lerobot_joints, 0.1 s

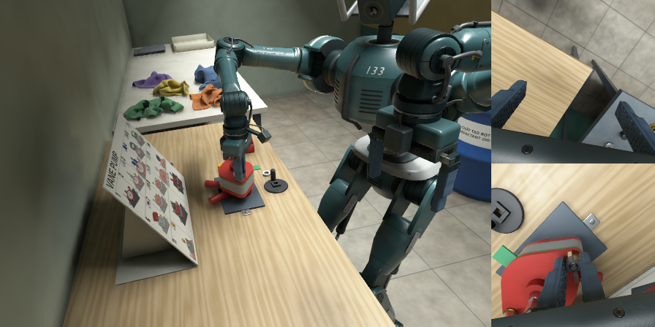R joints 105 24 -108 95 -78 78 -65, 466 -76 106, 0 -1 -100, 74 67 0, 17. L joints -17 125 26 97 124 -92 21, 405 389 289, 0 0 -100, 0 100 0, 110. Torso joints 352. Base. Camera 850 689 624, -41 -77 -49, -86 50 -8
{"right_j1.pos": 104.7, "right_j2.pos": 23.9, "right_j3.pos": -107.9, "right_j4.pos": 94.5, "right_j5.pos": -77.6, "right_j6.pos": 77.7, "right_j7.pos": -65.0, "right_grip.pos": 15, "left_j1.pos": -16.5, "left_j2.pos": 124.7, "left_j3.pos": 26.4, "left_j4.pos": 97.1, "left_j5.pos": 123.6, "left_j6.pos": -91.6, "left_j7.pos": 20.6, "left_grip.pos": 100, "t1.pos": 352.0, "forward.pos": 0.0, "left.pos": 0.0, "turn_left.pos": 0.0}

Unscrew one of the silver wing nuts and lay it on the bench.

{"right_j1.pos": 103.8, "right_j2.pos": 23.8, "right_j3.pos": -106.9, "right_j4.pos": 93.6, "right_j5.pos": -78.1, "right_j6.pos": 78.7, "right_j7.pos": -76.8, "right_grip.pos": 8, "left_j1.pos": -16.7, "left_j2.pos": 124.7, "left_j3.pos": 26.4, "left_j4.pos": 96.9, "left_j5.pos": 123.6, "left_j6.pos": -91.5, "left_j7.pos": 20.5, "left_grip.pos": 100, "t1.pos": 352.1, "forward.pos": -0.1, "left.pos": -0.1, "turn_left.pos": 0.0}
